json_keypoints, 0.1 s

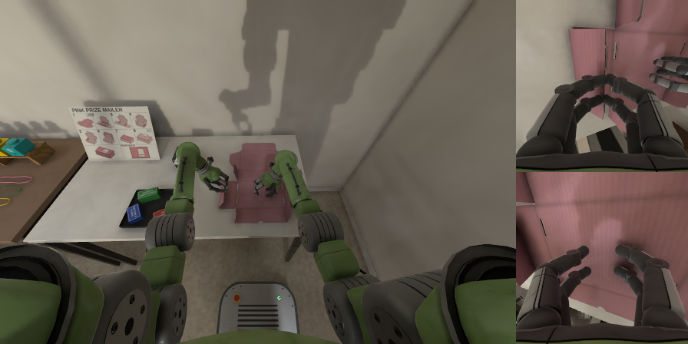R 564 -25 26, 1 36 -93, 2 -93 -36, 37, tips 18 -26 147, 18 27 147, -18 27 147, -18 -26 147. L 558 167 74, 1 -38 -92, 0 -92 38, 0, tips 18 11 147, 18 1 143, -18 -6 144, -18 7 146. Base. Head 0 52. Camera 102 -2 774, 62 0 -79, 0 -100 0
{"right": {"points": [563.4, -68.1, 138.3, 563.8, 1.6, 36.5, 565.1, -51.9, 16.0], "thumb": [18.3, -26.0, 147.1], "index": [18.4, 27.4, 146.8], "middle": [-18.4, 26.8, 146.5], "ring": [-18.4, -25.9, 146.6]}, "left": {"points": [557.1, 212.4, 185.1, 558.0, 157.5, 77.9, 557.9, 176.0, 70.3], "thumb": [18.3, 11.4, 146.9], "index": [18.4, 0.5, 142.5], "middle": [-18.4, -5.6, 144.2], "ring": [-18.4, 7.3, 146.1]}, "base": [0.0, 0.0, 0.000], "head": [0.000, 0.908]}

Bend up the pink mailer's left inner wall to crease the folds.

{"right": {"points": [559.1, -67.5, 117.3, 558.1, 9.1, 18.9, 559.3, -53.9, -6.7], "thumb": [18.3, -26.0, 147.0], "index": [18.4, 37.4, 149.8], "middle": [-18.4, 43.7, 149.9], "ring": [-18.4, -25.6, 146.3]}, "left": {"points": [558.7, 217.0, 200.8, 558.5, 152.8, 97.4, 558.1, 190.7, 82.0], "thumb": [18.3, 22.4, 146.0], "index": [18.4, -22.5, 146.5], "middle": [-18.4, -23.6, 146.2], "ring": [-18.4, 22.3, 146.1]}}
